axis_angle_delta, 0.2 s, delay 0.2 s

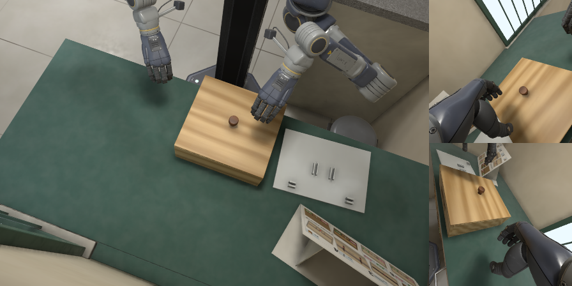R 348 -155 181, -1 0 -100, 78 62 0, 49, tips 15 15 125, 21 79 126, 4 79 126, -12 79 122, -28 81 110. L 384 183 235, 1 0 -100, -94 34 -1, 67, tips 15 -6 124, 21 -88 125, 4 -88 125, -13 -88 122, -28 -91 108. Base. Camera 896 139 1130, -36 -6 -93, -32 94 7

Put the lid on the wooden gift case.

right position: 0.0 0.0 0.0; thumb: 0.0 0.0 0.0; index: 0.0 0.0 0.0; middle: 0.0 0.0 0.0; ring: 0.0 0.0 0.0; little: 0.0 0.0 0.0
left position: -1.6 4.1 1.5; rotation: 0.28 0.96 0.03 0.3; gripper: 7.3; thumb: 0.0 0.2 0.0; index: 0.0 -0.2 0.0; middle: 0.0 -0.3 0.0; ring: 0.0 -0.2 0.0; little: 0.0 -0.1 0.0
base: 0.0 0.0 0.0
